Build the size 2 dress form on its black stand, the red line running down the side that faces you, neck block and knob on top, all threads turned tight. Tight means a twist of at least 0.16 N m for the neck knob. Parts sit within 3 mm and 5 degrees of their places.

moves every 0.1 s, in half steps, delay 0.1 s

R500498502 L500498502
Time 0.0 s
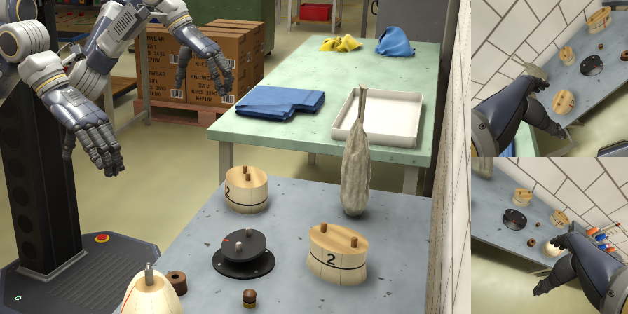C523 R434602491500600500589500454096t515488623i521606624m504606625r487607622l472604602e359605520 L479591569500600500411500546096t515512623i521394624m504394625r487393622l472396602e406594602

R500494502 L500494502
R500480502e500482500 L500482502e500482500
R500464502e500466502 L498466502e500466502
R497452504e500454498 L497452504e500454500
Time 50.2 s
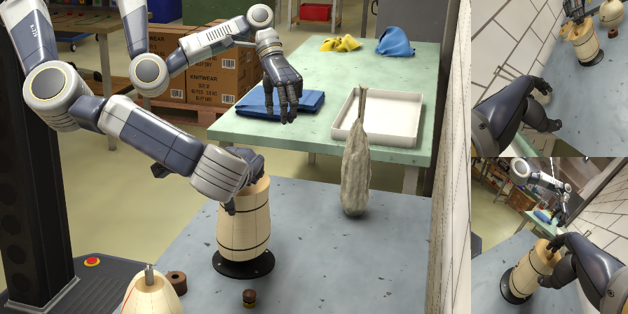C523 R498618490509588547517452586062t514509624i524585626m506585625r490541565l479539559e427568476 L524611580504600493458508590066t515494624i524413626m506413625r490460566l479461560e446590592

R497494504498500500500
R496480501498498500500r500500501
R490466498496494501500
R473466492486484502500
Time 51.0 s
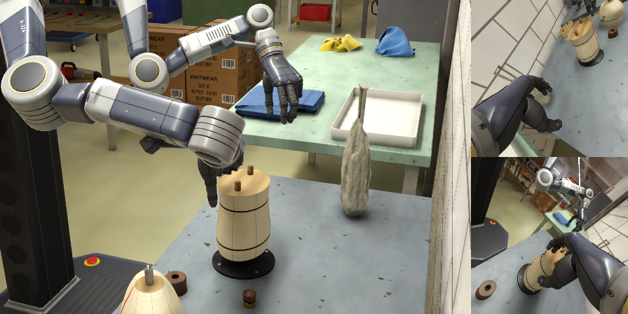C523 R487613485499596528497472596062t514509624i524585626m506585625r490541566l479539559e421564470 L524611580504600493458508590066t515494624i524413626m506413625r490460566l479461560e446590592

R429556478464460494500
R442578482472468496500
R457598489481476495500e481522507
R475606494488486496500e498522514
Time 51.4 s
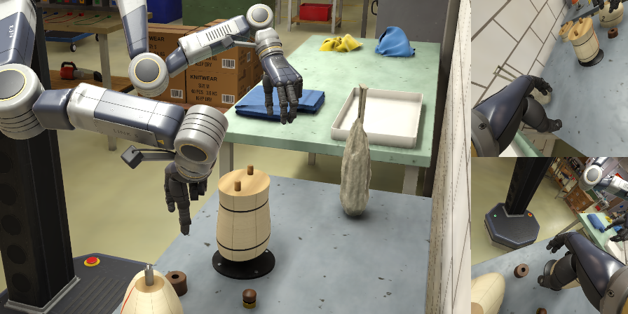C523 R472630479499600503468497595062t514509624i524585626m506585625r490541566l479539559e412568469 L524611580504600493458508590066t515494624i524413626m506413625r490460566l479461560e446590592

R488602498494494499500e513522520
R496580501
R498552502
R498524502
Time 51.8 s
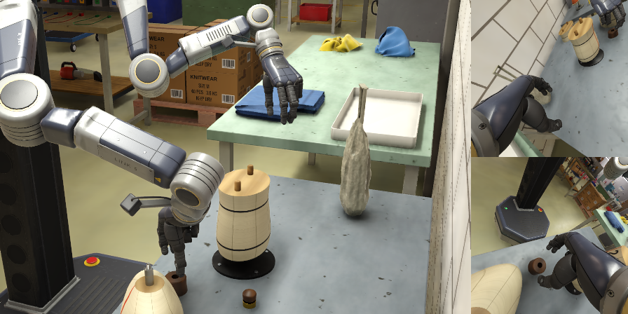C523 R470648479500600501466499594062t514509624i524585626m506585625r490541566l479539559e415573473 L524611580504600493458508590066t515494624i524413626m506413625r490460566l479461560e446590592

R498506502
hold
hold
R502516502
R502534502
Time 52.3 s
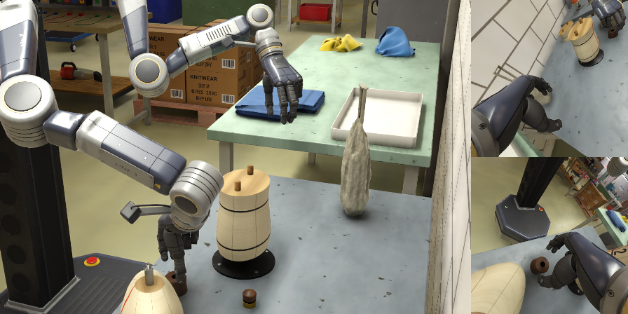C523 R470650479500600500466500594062t514509624i524585626m506585625r490541566l479539559e416573474 L524611580504600493458508590066t515494624i524413626m506413625r490460566l479461560e446590592

R502538502
R500532502
R498518502
hold
